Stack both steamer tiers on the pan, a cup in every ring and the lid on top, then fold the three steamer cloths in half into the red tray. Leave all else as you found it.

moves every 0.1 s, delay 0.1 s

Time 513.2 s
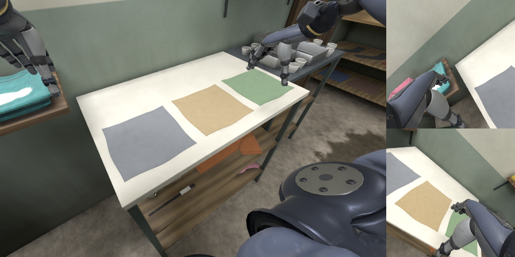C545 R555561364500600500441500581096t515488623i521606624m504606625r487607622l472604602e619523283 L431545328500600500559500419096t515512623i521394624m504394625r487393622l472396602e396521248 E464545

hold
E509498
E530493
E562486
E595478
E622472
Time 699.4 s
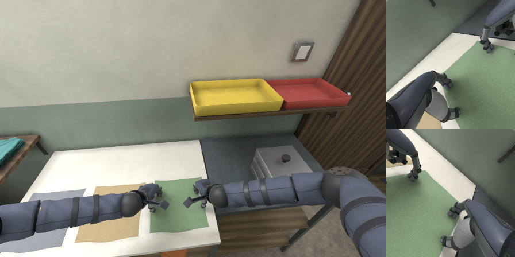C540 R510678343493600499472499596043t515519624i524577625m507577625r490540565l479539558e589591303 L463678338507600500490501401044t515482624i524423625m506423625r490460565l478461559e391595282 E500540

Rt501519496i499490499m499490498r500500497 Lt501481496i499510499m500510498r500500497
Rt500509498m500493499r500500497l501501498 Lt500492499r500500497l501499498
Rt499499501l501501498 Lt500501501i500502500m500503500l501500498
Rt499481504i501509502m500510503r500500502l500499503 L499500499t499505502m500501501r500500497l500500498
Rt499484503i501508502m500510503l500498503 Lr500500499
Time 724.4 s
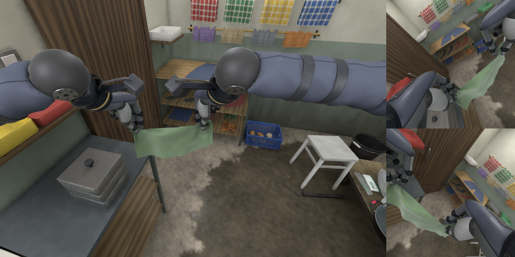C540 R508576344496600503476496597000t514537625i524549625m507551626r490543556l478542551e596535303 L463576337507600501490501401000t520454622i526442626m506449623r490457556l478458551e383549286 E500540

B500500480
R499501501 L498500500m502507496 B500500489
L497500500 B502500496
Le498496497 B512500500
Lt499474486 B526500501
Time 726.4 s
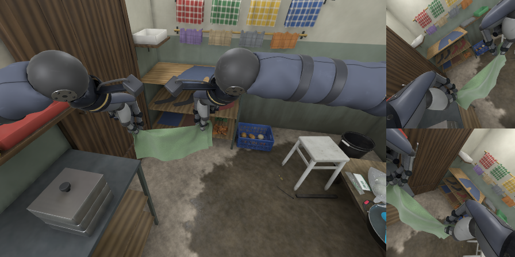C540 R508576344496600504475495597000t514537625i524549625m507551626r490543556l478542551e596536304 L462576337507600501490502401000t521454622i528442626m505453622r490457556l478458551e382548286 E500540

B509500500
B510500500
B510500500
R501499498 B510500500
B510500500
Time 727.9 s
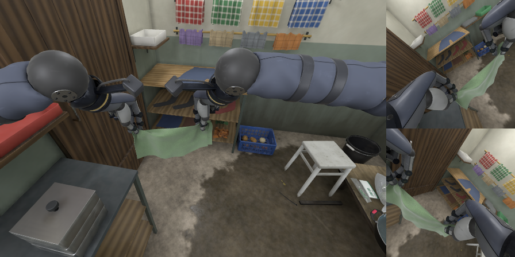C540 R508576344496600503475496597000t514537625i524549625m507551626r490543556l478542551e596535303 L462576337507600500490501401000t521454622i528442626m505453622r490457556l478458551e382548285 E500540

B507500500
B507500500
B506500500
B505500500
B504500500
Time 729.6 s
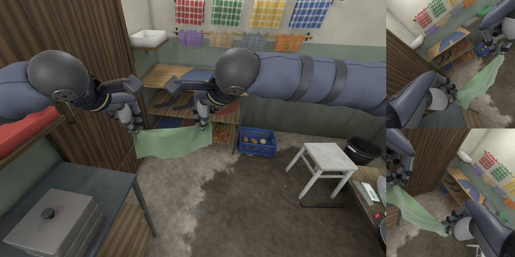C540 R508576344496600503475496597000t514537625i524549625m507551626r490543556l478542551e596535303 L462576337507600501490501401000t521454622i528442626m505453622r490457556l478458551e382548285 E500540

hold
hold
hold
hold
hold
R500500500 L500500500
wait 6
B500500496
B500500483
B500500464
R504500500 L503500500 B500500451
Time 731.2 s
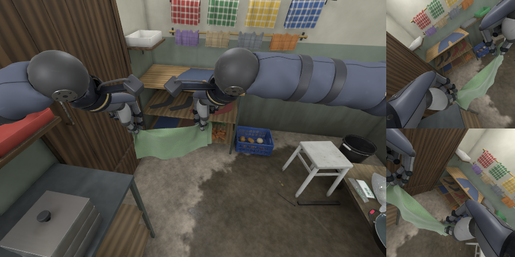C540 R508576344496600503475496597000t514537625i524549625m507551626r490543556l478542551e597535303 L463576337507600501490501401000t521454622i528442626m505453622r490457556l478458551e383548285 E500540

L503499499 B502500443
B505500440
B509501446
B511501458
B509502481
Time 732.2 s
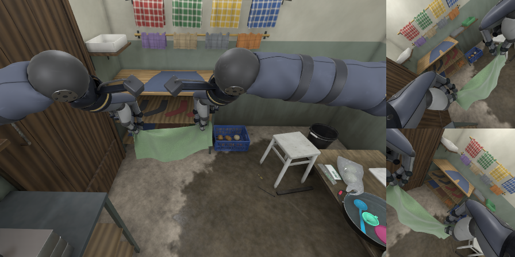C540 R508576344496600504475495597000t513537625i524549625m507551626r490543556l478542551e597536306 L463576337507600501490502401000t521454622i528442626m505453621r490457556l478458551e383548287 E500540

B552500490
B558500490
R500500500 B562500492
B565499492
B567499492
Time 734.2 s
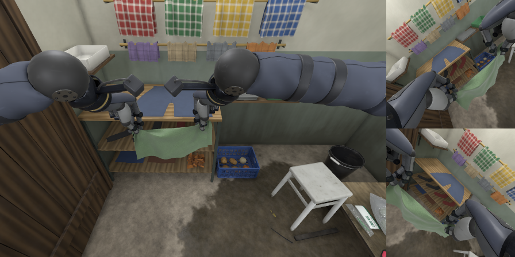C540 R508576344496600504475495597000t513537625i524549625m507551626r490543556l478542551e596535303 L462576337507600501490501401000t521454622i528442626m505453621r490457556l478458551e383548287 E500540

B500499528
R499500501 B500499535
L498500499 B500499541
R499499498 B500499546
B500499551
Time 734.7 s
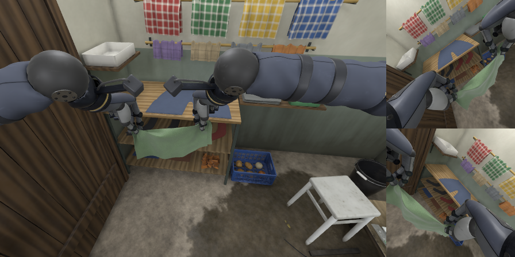C540 R507576344496600503475496597000t514537625i524549625m507551626r490543556l478542551e596535304 L462576337507600501490501401000t521454622i528442626m505453622r490457556l478458551e382548285 E500540

B500499557
B500499562
R500500500 B500499566
B500499569
L499499498 B500499573
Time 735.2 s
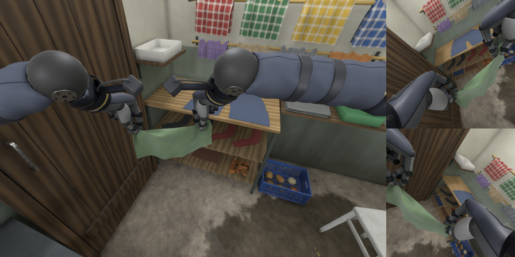C540 R507576344496600503475496597000t514537625i524549625m507551626r490543556l478542551e596535303 L462576337507600501490501401000t521454622i528442626m505453622r490457556l478458551e382548285 E500540

B501499576
B501499579
R500500500 L499500500 B500499581
R500500500500499500500 B500499582
B501498582
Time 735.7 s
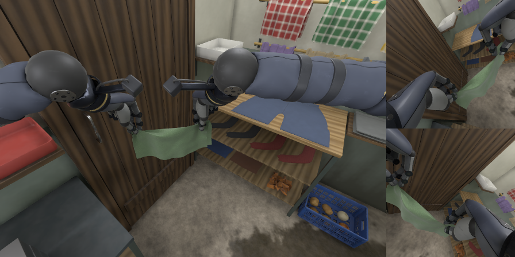C540 R507576344496600503475496597000t514537625i524549625m507551626r490543556l478542551e596535303 L462576337507600500490501401000t521454622i528442626m505453622r490457556l478458551e382548284 E500540

B501498583
B501498584
B501498582
B501498581
B501498579
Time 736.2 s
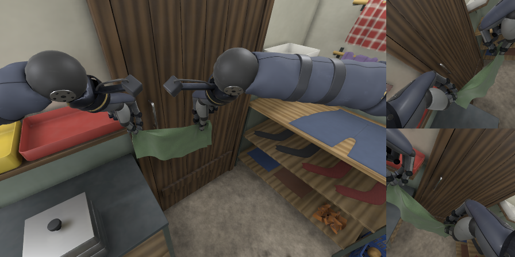C540 R507576344496600503474496597000t514537625i524549625m507550626r490543556l478542551e598535300 L462576337507600501490501401000t521454623i528442626m505453622r490457556l478458551e384548288 E500540

B501498576
B501498573
B501498570
B501498566
B502498561
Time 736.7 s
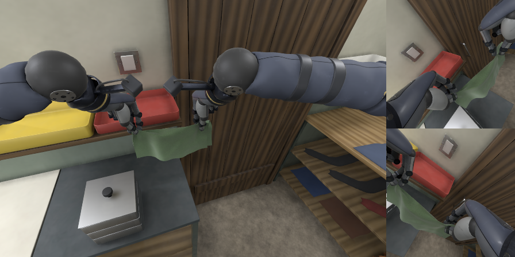C540 R507576344496600503474496597000t514537625i524549625m507550626r490543556l478542551e596535304 L462576337507600501490501401000t521454623i528442626m505453622r490457556l478458551e382548285 E500540

B502498557
L501500500 B502498553
B501498547
B501498541
R502499499 B501498534
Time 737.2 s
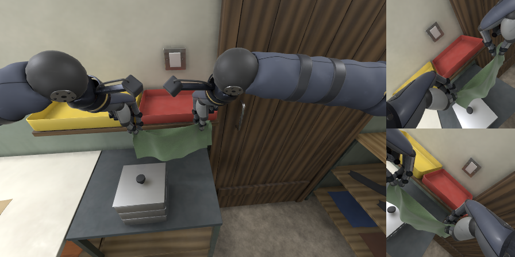C540 R507576344496600503474496597000t514537625i524549625m507550626r490543556l478542551e597535302 L462576337507600501490501401000t521454623i528442626m505453622r490457556l478458551e383548286 E500540

L501500500 B502498528
B501497522
R503500501500501500500 L501500501 B501497516
B501497508
B503497503
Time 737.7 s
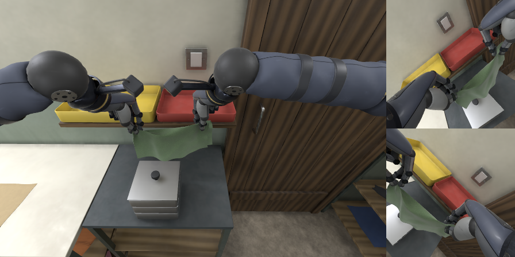C540 R508576344496600503475496597000t514537625i524549625m507550626r490543556l478542551e596535303 L463576337507600501490501401000t521454623i528442626m505453622r490457556l478458551e382548285 E500540

L501500500 B514497501
B527498501
B534498511
B530499514
B516499514
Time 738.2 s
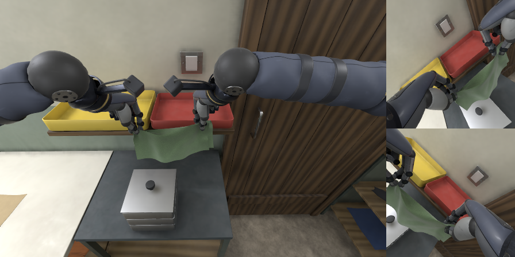C541 R507577343496600503475496597000t514537625i524549625m507550626r490543556l478542551e595535302 L463577337507600500490501401000t521454623i528442626m505453622r490457556l478458551e382548283 E500540

hold
hold
hold
hold
hold
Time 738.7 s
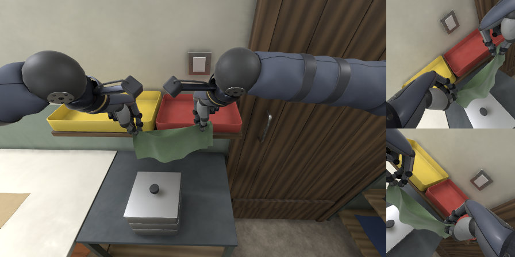C540 R507575344496600505475495597000t514537625i524549625m507550626r490543556l478542551e596535307 L463575337507600502490503401000t521454623i528442626m505453622r490457556l478458551e382548288 E500540

hold
hold
hold
hold
L501497493 B500500500
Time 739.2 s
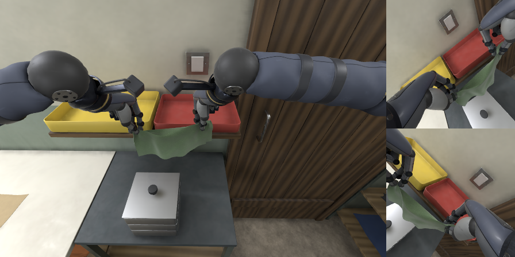C540 R508576344496600503475496597000t514537625i524549625m507550626r490543556l478542551e596535303 L463576337507600500490501401000t521454623i528442626m505453622r490457556l478458551e383548285 E500540

hold
R501502504
R500502504
hold
hold
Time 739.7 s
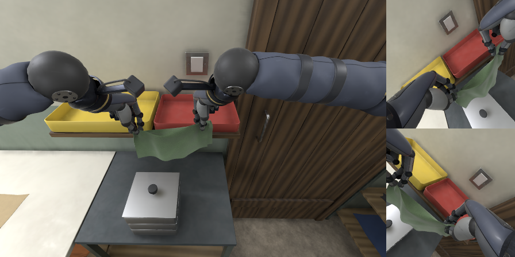C540 R508576344496600503475496597000t514537625i524549625m507550626r490543556l478542551e596535303 L463576337507600500490501401000t521454623i528442626m505453622r490457556l478458551e382548285 E500540

hold
hold
hold
hold
hold
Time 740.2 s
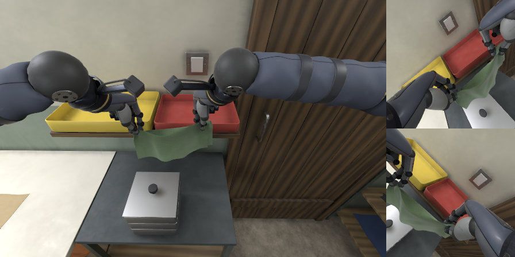C540 R508576344496600503475496597000t514537625i524549625m507550626r490543556l478542551e596535303 L463576337507600501490501401000t521454623i528442626m505453622r490457556l478458551e382548285 E500540

hold
hold
hold
R503500499500501500500 L502500502500501500500
R506500498500503500500 L505500503500503500500
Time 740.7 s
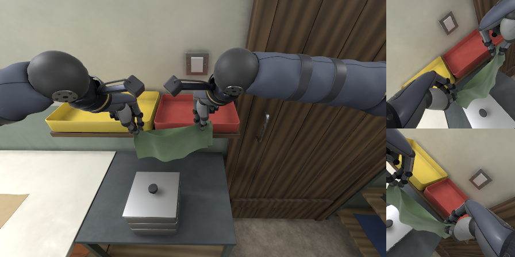C540 R508576343496600503476496597000t514537625i524549625m507550626r490543556l478542551e596535303 L463576337507600501489501401000t521454623i528442626m505453622r490457556l478458551e383548286 E500540

R509499497500504500500 L508499503500504500500
R511499497500505500500 L511499503500505500500
R513499497500505500500 L513499505500506500500
R515499498500506500500 L513500506500506500500
R514500498500506500500 L513500507500505500500
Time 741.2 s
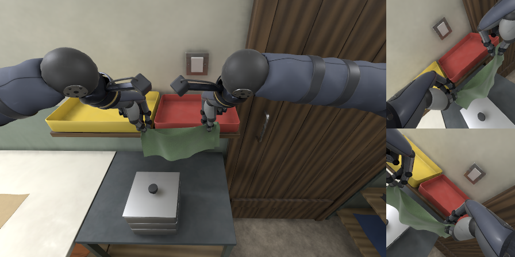C540 R514576342496600504486495599000t514537625i524549625m507550626r490543556l478542551e600535301 L469576339507600500480501402000t521454623i528442626m505453622r490457556l478458551e386548289 E500540

R514500499500505500500 L513500508500505500500
R513500500500504499500 L513500509500505500500
R513500501499504500500 L513500509500504500500
R512500503499503500500 L512501510500503500500
R512501505500503500500 L511501511500503500500
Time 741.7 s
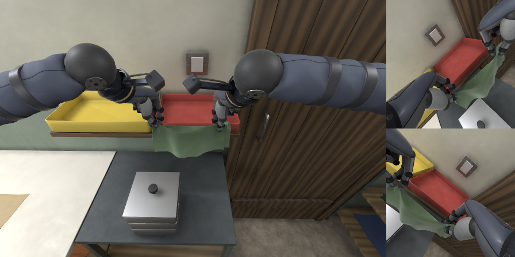C540 R522576343496600504494496600000t514537625i524549625m507550626r490543556l478542551e604536299 L477576345507600499471501404000t521454622i528442626m505453622r490457556l478458551e392549295 E500540

R511501508 L510501511500503500500
R509502510500502500500 L509501512
R506502511 L505502514501501500500
R503502513e498500501 L502502515
R500502514e497499502 L500503515
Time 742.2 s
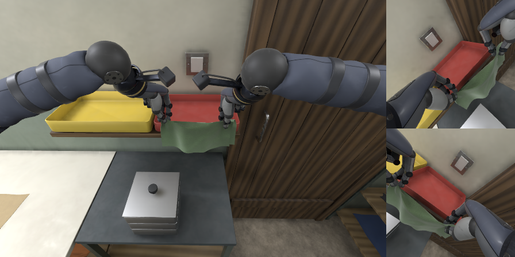C540 R525577348496600504497496600000t514537625i524549625m507550626r490543556l478542551e605537298 L480577351507600499468501405000t521454622i528442626m505453622r490457556l478458551e396549299 E500540

R499502515 L499503515
R500503515 L499503515
R500504515 L500503514
R501505515 L500504514
R501504515 L500504515e504501503
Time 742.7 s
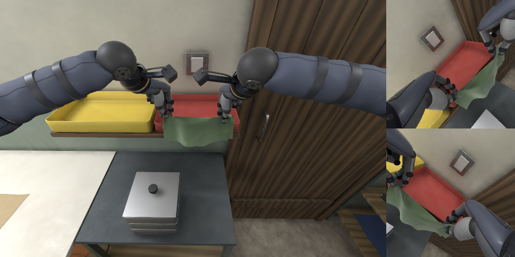C540 R525579358496600504497496600000t514537625i524549625m507550626r490543556l478542551e603539300 L480579361507600499468501405000t521454622i528442626m505453622r490457556l478458551e399551301 E500540

R500504515 L500505515e505499503
R500505514 L499505514
R500505514 L499505514
R500505515 L500505515
R500506515e494500504 L500506515
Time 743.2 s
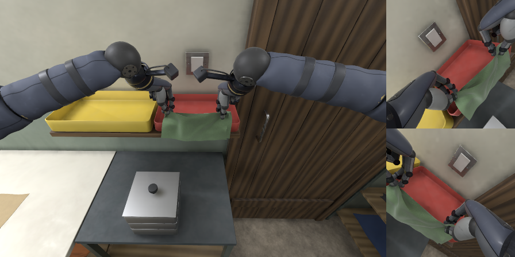C540 R525581365496600504497496600000t514537625i524549625m507550626r490543556l478542551e601541302 L480581368507600499468501405000t521454622i528442626m505453622r490457556l478458551e402551303 E500540

R500505514 L500506515
R500505514 L500506514
R501506514 L500506514
R501506514 L499506514
R500506514 L500506514
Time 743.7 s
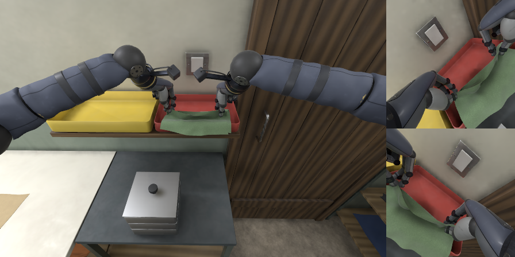C540 R525585374496600504497496600000t514537625i524549625m507550626r490543556l478542551e598543304 L480585377507600499468501405000t521454622i528442626m505453622r490457556l478458551e406553305 E500540

R500506514 L500506514
R500506514 L499506514
R500507514 L500507514
R501507514 L500507514
R501506514 L500507514
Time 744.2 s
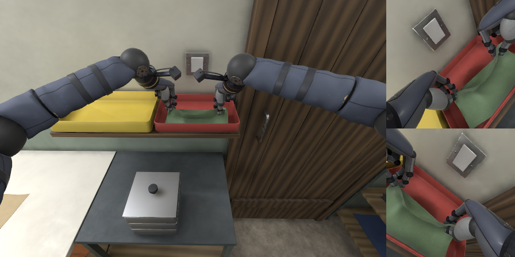C540 R525589381496600504497496600000t514537625i524549625m507550626r490543556l478542551e594545307 L480589384507600499468501405000t521454622i528442626m505453622r490457556l478458551e410555308 E500540

R500506514 L500506513
R500506513 L499506513
R501506512 L499506512
R500505511 L500505511
R500504509 L500504510
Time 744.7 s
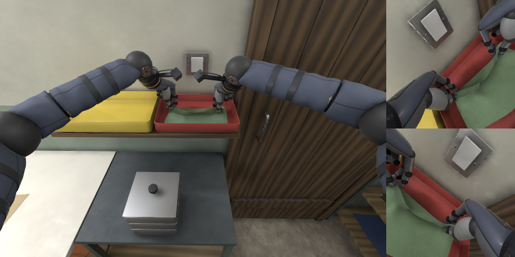C540 R525592388496600504497496600000t514537625i524549625m507550626r490543556l478542551e590548309 L480592391507600499468501405000t521454623i528442626m505453622r490457556l478458551e415557310 E500540

R501503508 L500503508
R501503507e495498502 L500502507
R500502505 L499502506
R500501504 L499502504
L500501502
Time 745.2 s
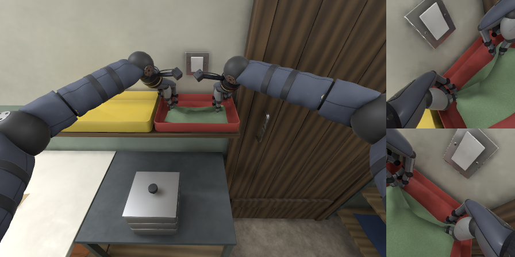C540 R525593392496600504497496600000t514537625i524549625m507550626r490543556l478542551e588548310 L480593395507600499468501405000t521454623i528442626m505453622r490457556l478458551e418557311 E500540

hold
R501501500
hold
Ri494483492m497483490 Lt498474486
R501501501t504526489i497491496m498491494r500499502l500499501 L499500501t497484492i494513495m500500499r500501502l500501501
R501501502t502505496i500507500m499506498r500498506l501498505 Lt495504499i496500498m501488502r500501504l500501503
R500501503t501490500i501520502m500516500r500497507l501498508 L500500502t494519501i498491499m501482503r500503507l501503506
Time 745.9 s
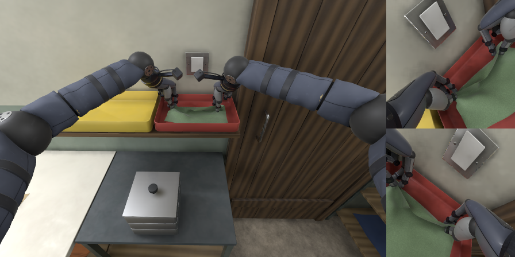C540 R526593392496600504497496600000t513537625i524550625m506552625r490541558l478541552e588548310 L481593395507600499468501405000t521454622i526441626m505452621r490458558l478459552e418558311 E500540

R500500504t502487500i500519501m501518500r500499507 L500500503t494522502i498490499m501479504r500502508l501502507
R500499504t501485501i499516499m500514501 L500499503t494522502i499490500m501483503
R499499503t500494500i499505499m500505500r500501503l500500502 Lt498508501i499496500m500493501
R499499502r500500502 L501499501t500501500m500499500l500500501
R499499502i500499500 Lm500502500r500500501l500500501
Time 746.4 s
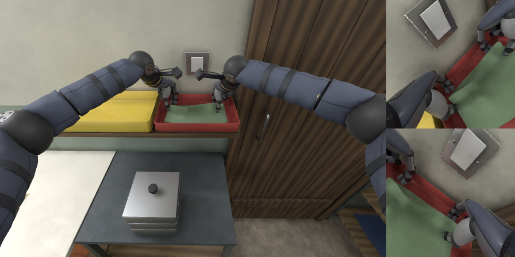C540 R526593394496600504497496600030t515525624i524569625m506569625r490540566l479539559e586548310 L480593396507600499468501405031t514476624i524431625m506430625r490460565l479461559e420557311 E500540

R500499503 L500500502
L500500502e501497501
R500500502 Le501497501
L500499500
L500500500
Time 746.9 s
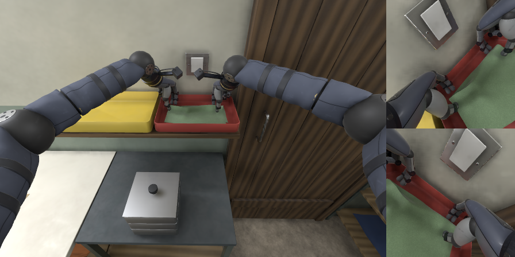C540 R526594395496600504497496600029t515525624i524568625m506569625r490540566l479539560e585548311 L480594397507600499468501405028t515475624i524431625m507431625r490460566l479461560e420557312 E500540

R500499500
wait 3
R500496500 L500496500
R500492500i500501500 L500492500t500501500m500499500
R500488499 L500488499
R500485499t500498500i500502500m500502500 L500485499t500502500i500498500m500498500
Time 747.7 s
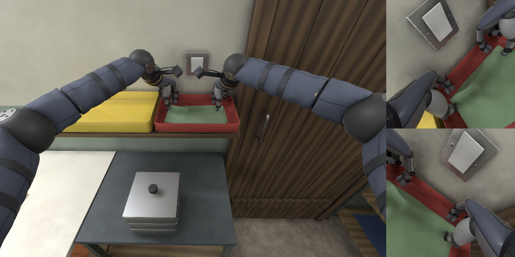C540 R526591395496600504497496600029t515525624i524569625m506569625r490540566l479539560e585547311 L480591397507600499468501405029t515475624i524431625m507431625r490460566l479461560e420556312 E500540

R500481498 L500481498
R500479496t500496500i500503500m500504500 L500478496t500503500i500496500m500497500
R500476491 L500475491
R500475485t500496500i500504500m500504500 L500476485t500504500i500496500m500496500
R500477479 L500477479e487487494
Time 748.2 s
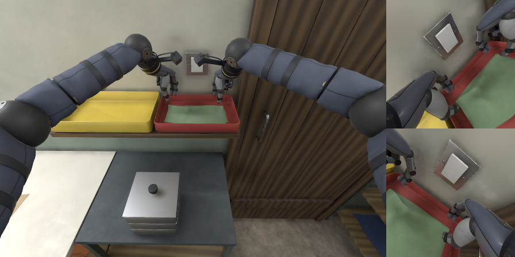C540 R526580392496600504497496600036t515521624i524572625m506573625r490540566l479539560e587542309 L480580394507600499468501405036t515478624i524427625m507428626r490460566l479461560e419550311 E500540

R499482474t500497500i500503500m500503500e513486492 L499481474t500504501i500497500m500497500e482488491
R500489470i500502500 L499489470
R500496468t500498500i500502500m500502500 L499497468499499500500t500502500i500498500m500498500
R500500469 L498500468499498500500
R501501469t500498500i500502500m500501500 L498500468500497500500t500501500m500498500
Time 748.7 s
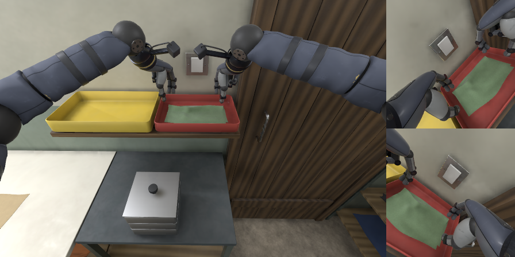C540 R526573377496600505497495600044t515518624i524576625m507576625r490540566l479539560e596538304 L480573379507600500470502405044t515483625i524424625m507424626r490460566l479461560e408547306 E500540

R502501468i500501500 L498501467500496500500i500499500
R502500468499499500500i500501500m500501500e515496490 L497501467500496500500
R502501469e514496490 L497501468500495500500t501501500
R502502469499499500500e513499491 L497501468500495501500i500499500
R503502471e513500491 L497502470500495501500
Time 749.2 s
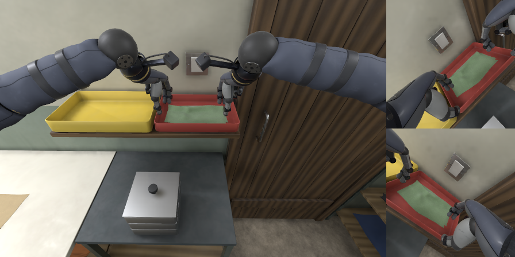C540 R527574360496600504496496600046t514516624i524577625m507578625r490540566l479539560e604537299 L479574361507600501478503403046t515484625i524423625m507422626r490460566l479461560e399547301 E500540

R503502473499499501500e512499491 L497503472500495500500e490495492
R502502476 L497503474500495500500
R502502478500499500500 L497502476500495501500
R501502480 L497502479500496501500
R501502483 L498502482500497500500
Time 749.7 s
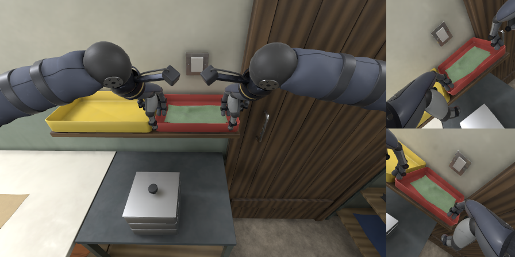C540 R528575346495600504494496600046t514516624i524577625m507578625r490540566l479539560e609537295 L477575346505600503487504401047t515484625i524422625m507422626r490460566l479461560e394546297 E500540

R501502485499499500500 L498502485499497500500
R502502488 L498502487499497500500
R502502490 L499502490500498500500
R501501492 L500501492500498500500
R500500496
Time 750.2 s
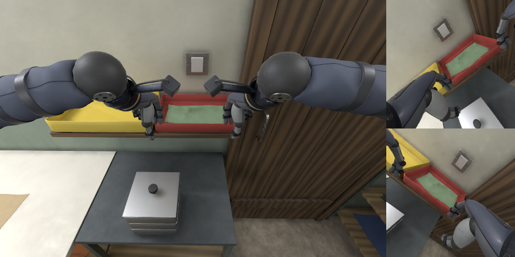C540 R529576339495600504494496600046t514516624i524577625m507578625r490540566l479539560e612537293 L476576339506600504492504400047t515484625i524422625m507422626r490460566l479461560e393546296 E500540

L500500499
hold
hold
B500500501
B500500505
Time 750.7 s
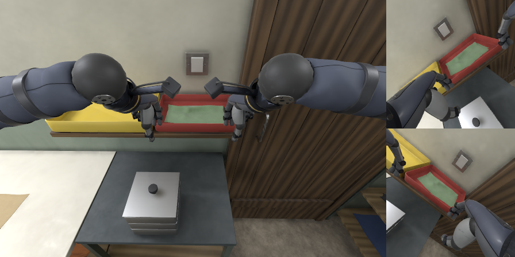C540 R529576338495600503493496600046t514516624i524577625m507578625r490540566l479539560e612537293 L476576338506600503493504400047t515484625i524422625m507422626r490460566l479461560e393546296 E500540

B500500511
B500500517
B500500523
R498500500 L498500499 B500500529
B500500534
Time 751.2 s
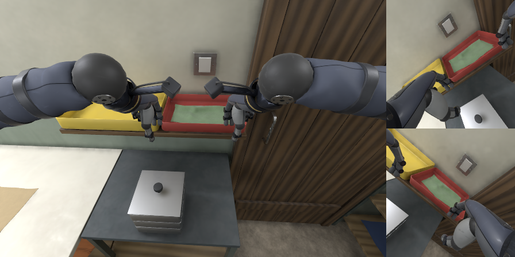C540 R529576338495600503493496600046t514516624i524577625m507578625r490540566l479539560e610537294 L476576338505600503493504400047t515484625i524422625m507422626r490460566l479461560e392546294 E500540

B500500538
B500500543
B500500549
L499500500 B500500553
B500500557
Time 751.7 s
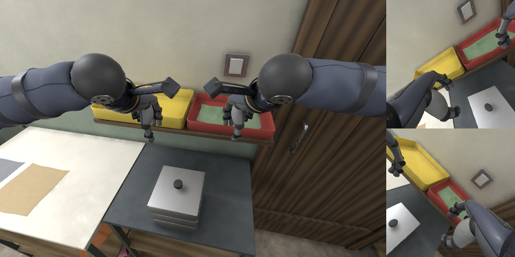C540 R528576338495600503493496600046t514516624i524577625m507578625r490540566l479539560e609537295 L475576338505600503493504400047t515484625i524422625m507422626r490460566l479461560e391546293 E500540

B500500561
R499500500 B500500566
B500500569
B500500572
B500500575
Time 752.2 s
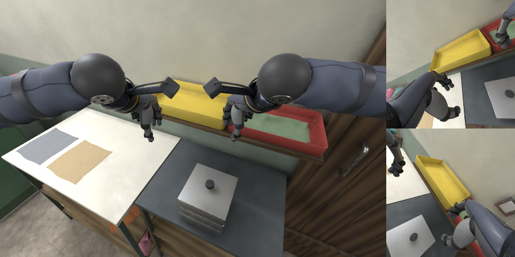C540 R528576338495600503493496600046t514516624i524577625m507578625r490540566l479539560e609537296 L475576338506600503493504400047t515484625i524422625m507422626r490460566l479461560e391546292 E500540

B500500577
B500500579
B500500581
B500500583
R499499499 L499500499 B500500584
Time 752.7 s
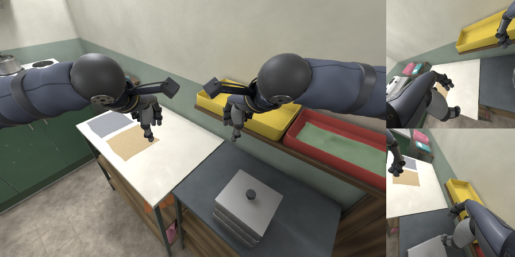C540 R528576338495600503493496600046t514516624i524577625m507578625r490540566l479539560e609537297 L475577338506600503493504400047t515484625i524422625m507422626r490460566l479461560e390546292 E500540

B500500584
B500500585
B500500585
B500500584
B500500582
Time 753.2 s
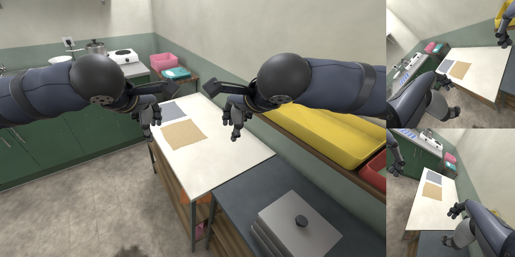C540 R528576338495600503493496600046t514516624i524577625m507578625r490540566l479539560e611537293 L475577338506600503493504400047t515484625i524422625m507422626r490460566l479461560e393546295 E500540

B500500581
B500500580
B500500578
B500500575
B500500572
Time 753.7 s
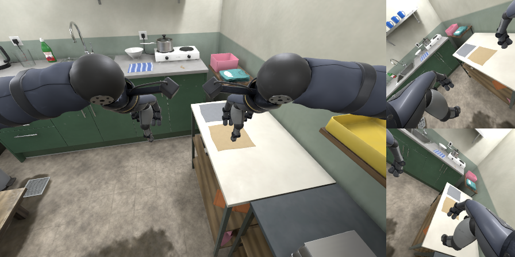C540 R528576338495600503493496600046t514516624i524577625m507578625r490540566l479539560e611537293 L475577338506600503493504400047t515484625i524422625m507422626r490460566l479461560e393546295 E500540

R501500499 B500500569
B500500566
B500500562
L501500500 B500500558
B500500553
